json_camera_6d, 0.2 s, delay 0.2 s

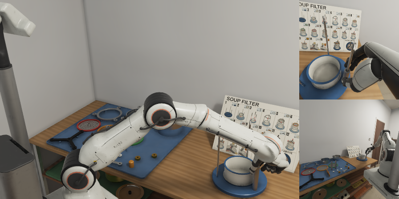R 463 294 1436, -20 68 71, 83 -26 49, 33, tips 21 39 176, 34 93 178, 9 94 178, -14 57 94, -30 55 83. Base. Camera 1036, -4 -90 -42
{"arm": {"position": [0.463, 0.294, 1.436], "rotation": [-0.518, -0.685, 0.512, 0.832, -0.264, 0.488], "gripper": 0.033, "thumb": [0.021, 0.039, 0.176], "index": [0.034, 0.093, 0.178], "middle": [0.009, 0.094, 0.178], "ring": [-0.014, 0.057, 0.094], "little": [-0.030, 0.055, 0.083]}, "base": [0.000, 0.000, 0.000]}

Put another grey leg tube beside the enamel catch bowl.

{"arm": {"position": [0.467, 0.273, 1.415], "rotation": [-0.524, -0.684, 0.508, 0.827, -0.266, 0.495], "gripper": 0.033, "thumb": [0.021, 0.039, 0.177], "index": [0.034, 0.093, 0.178], "middle": [0.009, 0.094, 0.178], "ring": [-0.014, 0.058, 0.094], "little": [-0.030, 0.056, 0.085]}, "base": [0.000, 0.000, 0.000]}
